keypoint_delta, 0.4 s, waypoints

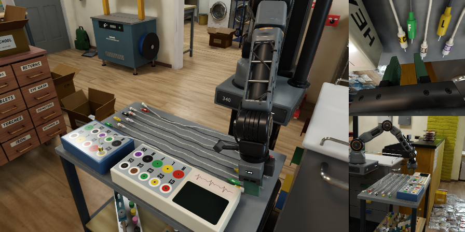R 215 492 438, 15 99 -7, 48 -1 88, 29. Base. Camera 1372, 0 53 85, 100 -1 0

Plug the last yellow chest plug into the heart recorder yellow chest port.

R500509500508499513493499486 B500500500
